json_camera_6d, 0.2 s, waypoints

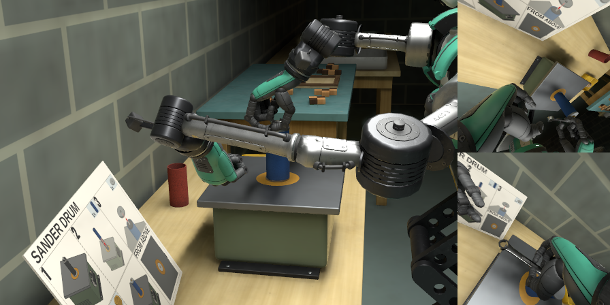R 85 -41 1235, 4 95 31, -96 -6 28, 1, tips 18 34 106, 18 58 108, 6 43 68, -10 41 61, -21 38 54. L 9 -1 1088, 55 -26 80, -2 -95 -30, 20, tips 15 -23 124, 15 -71 125, 6 -43 75, -10 -40 66, -21 -39 60. Base. Camera 633, -4 -95 -30
{"right": {"position": [0.085, -0.041, 1.235], "rotation": [-0.283, 0.306, -0.909, -0.958, -0.055, 0.280], "gripper": 0.001, "thumb": [0.018, 0.034, 0.106], "index": [0.018, 0.058, 0.108], "middle": [0.006, 0.043, 0.068], "ring": [-0.010, 0.041, 0.061], "little": [-0.021, 0.038, 0.054]}, "left": {"position": [0.009, -0.001, 1.088], "rotation": [-0.838, -0.146, 0.526, -0.023, -0.953, -0.301], "gripper": 0.020, "thumb": [0.015, -0.023, 0.124], "index": [0.015, -0.071, 0.125], "middle": [0.006, -0.043, 0.075], "ring": [-0.010, -0.040, 0.066], "little": [-0.021, -0.039, 0.060]}, "base": [0.000, 0.000, 0.000]}

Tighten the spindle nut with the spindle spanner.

{"right": {"position": [0.085, -0.042, 1.235], "rotation": [-0.283, 0.306, -0.909, -0.958, -0.056, 0.280], "gripper": 0.000, "thumb": [0.018, 0.037, 0.105], "index": [0.019, 0.055, 0.106], "middle": [0.006, 0.043, 0.069], "ring": [-0.010, 0.041, 0.061], "little": [-0.020, 0.038, 0.054]}, "left": {"position": [0.019, -0.001, 1.105], "rotation": [-0.840, -0.133, 0.526, -0.036, -0.954, -0.299], "gripper": 0.020, "thumb": [0.014, -0.022, 0.124], "index": [0.015, -0.071, 0.125], "middle": [0.006, -0.044, 0.074], "ring": [-0.011, -0.040, 0.066], "little": [-0.021, -0.040, 0.060]}, "base": [0.000, 0.000, 0.000]}
